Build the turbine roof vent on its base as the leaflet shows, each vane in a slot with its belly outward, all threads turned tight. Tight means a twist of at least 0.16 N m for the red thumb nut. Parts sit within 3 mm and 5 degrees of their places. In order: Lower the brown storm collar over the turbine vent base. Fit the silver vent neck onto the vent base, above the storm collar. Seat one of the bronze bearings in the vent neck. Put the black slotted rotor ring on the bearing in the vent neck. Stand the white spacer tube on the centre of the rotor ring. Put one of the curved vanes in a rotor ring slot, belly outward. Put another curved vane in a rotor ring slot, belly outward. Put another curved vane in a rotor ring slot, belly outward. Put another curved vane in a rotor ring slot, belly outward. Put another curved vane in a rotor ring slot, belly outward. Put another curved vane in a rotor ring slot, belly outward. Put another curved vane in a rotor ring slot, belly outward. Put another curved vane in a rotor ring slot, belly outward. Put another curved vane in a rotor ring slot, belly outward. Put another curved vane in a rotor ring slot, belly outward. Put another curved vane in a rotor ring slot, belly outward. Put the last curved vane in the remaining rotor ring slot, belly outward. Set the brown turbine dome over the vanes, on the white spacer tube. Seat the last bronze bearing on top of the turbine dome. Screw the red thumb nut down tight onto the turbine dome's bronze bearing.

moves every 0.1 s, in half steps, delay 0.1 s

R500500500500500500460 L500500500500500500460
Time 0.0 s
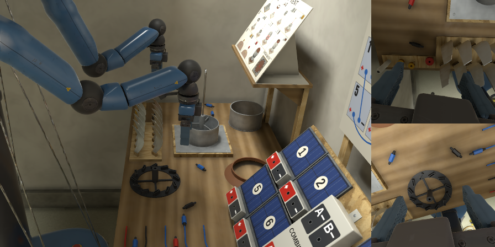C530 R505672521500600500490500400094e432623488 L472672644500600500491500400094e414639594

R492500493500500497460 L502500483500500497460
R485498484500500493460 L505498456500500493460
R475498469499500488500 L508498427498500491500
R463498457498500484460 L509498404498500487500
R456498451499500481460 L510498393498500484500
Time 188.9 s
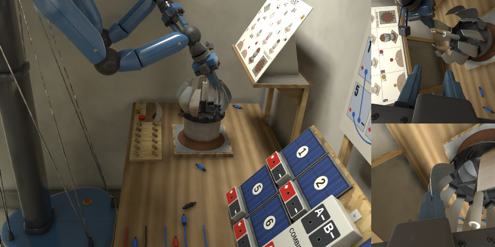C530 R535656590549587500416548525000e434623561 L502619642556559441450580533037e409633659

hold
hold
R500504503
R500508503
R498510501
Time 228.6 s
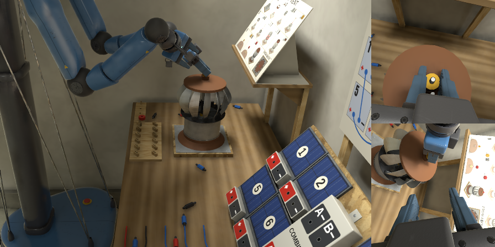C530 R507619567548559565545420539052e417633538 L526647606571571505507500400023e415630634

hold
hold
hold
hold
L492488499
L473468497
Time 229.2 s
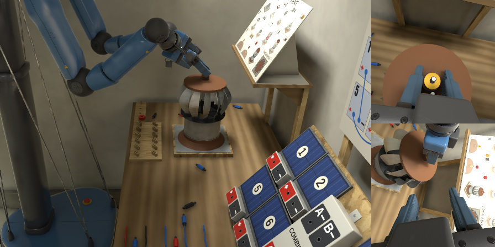C530 R507619567547559565545420539052e417633538 L525647606570571504507500400033e414630634

L454454499500498500500
L441450504498494501500
L429472518492482506500
L420508537486466511500
L417538549481456514500
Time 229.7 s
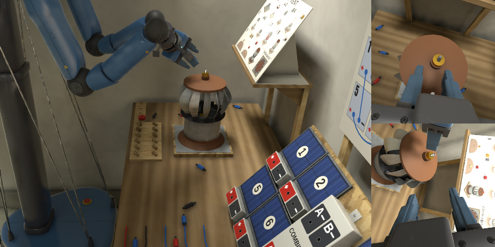C530 R507619567547559565545420539052e417633538 L508639610567574509521494402033e406633636

L416554555479452515500
L418564554479450515500
L419570552479450515500
L425574550478450517500
L430578547478450517500
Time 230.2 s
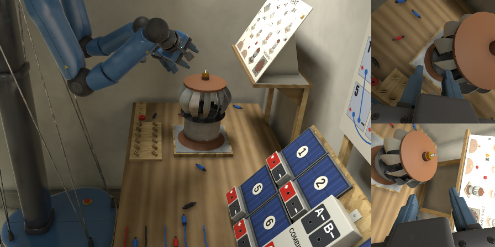C530 R507619567547559565545420539052e417633538 L484659626545587520567481428033e391638644

L433584544479450518500
L438588541479450518500
L443590537478450517500
L446590535479450515500
L449592533480450517500
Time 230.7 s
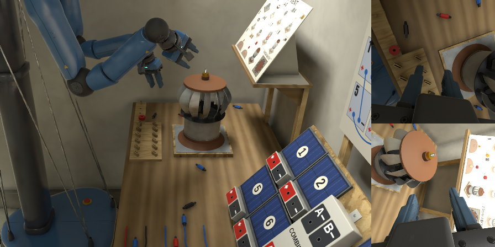C530 R507619567547559565545420540052e417633538 L470682635524596518593483467033e381639649

L449594533478452517500
L451592531478452517500
L449592533479452515500
L456582528482458513500
L464564522486466511500
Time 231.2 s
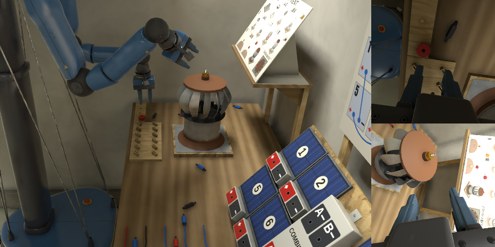C530 R507619567548559565545420540052e417633538 L456707644503600504599496514033e376639650

L478540514490478507500
L490516507
hold
L502498499500500500500
hold
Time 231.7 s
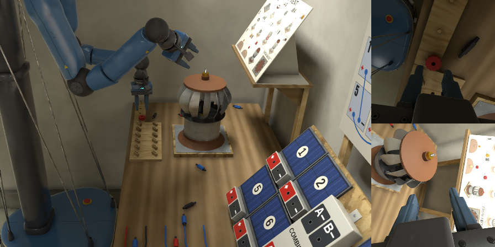C530 R507619567548559565545420539052e417633538 L453712646500600500597500524033e375639650

L500508500500500500513
L500526500
L500538500
L500544500
L500546500
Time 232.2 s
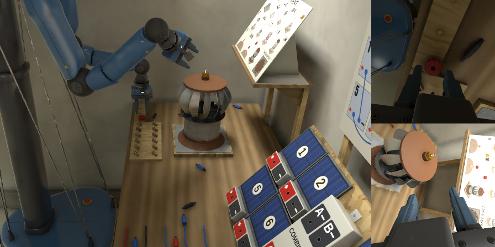C530 R507619567548559565545420540052e417633538 L453720646499600500597501524046e377639650

L500540500
L500526500
hold
hold
hold
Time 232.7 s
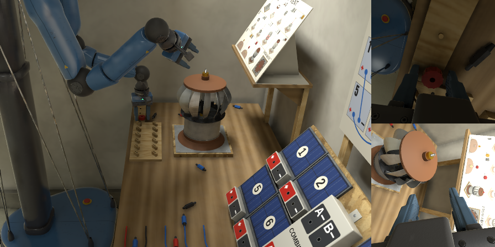C530 R507619567548559565545420540052e417633538 L454726646500600500597501524046e379639650

hold
L500500500500500500460
L500500500500500500460
L500500500500500500460
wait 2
L500498500500500500467
hold
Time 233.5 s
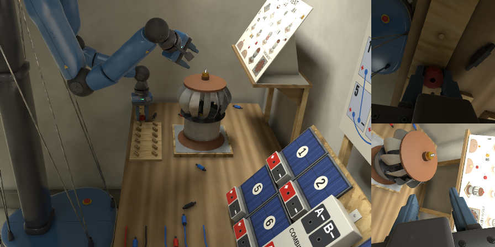C530 R507619567548559565545420540052e417633538 L453726646500600500597501524030e379639650

hold
L502486499
L504462499499498498500
L517436492496494495500
L537418483494486492500
